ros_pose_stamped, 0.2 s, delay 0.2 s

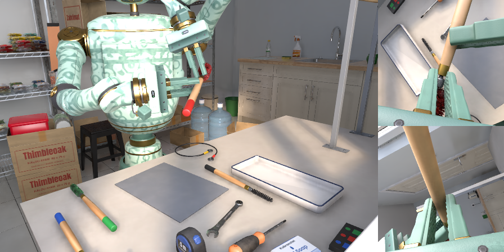R 606 103 341, 9 99 6, -21 8 -98, 15. L 558 131 368, 28 24 -93, -40 -85 -34, 11. Base. Camera 1294 -78 462, -93 22 -31, 24 97 -2
right_pose: {position: {x: 0.6055, y: 0.1030, z: 0.3408}, orientation: {x: -0.678, y: 0.102, z: 0.047, w: 0.727}}
right_gripper: {position: 0.0150}
left_pose: {position: {x: 0.5585, y: 0.1312, z: 0.3681}, orientation: {x: -0.956, y: 0.225, z: -0.112, w: 0.151}}
left_gripper: {position: 0.0108}
base: {forward: 0.0000, left: 0.0000, turn_left: 0.000}

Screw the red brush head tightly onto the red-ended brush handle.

right_pose: {position: {x: 0.6052, y: 0.1043, z: 0.3401}, orientation: {x: -0.679, y: 0.103, z: 0.045, w: 0.726}}
right_gripper: {position: 0.0000}
left_pose: {position: {x: 0.5546, y: 0.1242, z: 0.3644}, orientation: {x: -0.884, y: 0.276, z: -0.144, w: 0.348}}
left_gripper: {position: 0.0082}
